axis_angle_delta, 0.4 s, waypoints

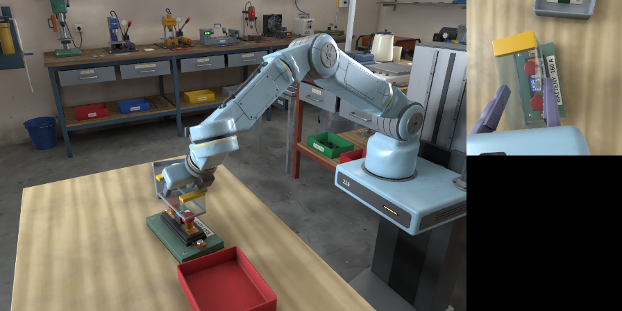R 720 3 985, 10 -60 -79, -99 -17 0, 53. Base. Camera 945 729 1399, -38 -82 -42, -90 43 -2

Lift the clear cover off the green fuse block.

position: -13.1 -0.6 -3.0; rotation: -0.87 -0.37 0.32 0.3; gripper: 4.4
base: 0.0 0.0 0.0
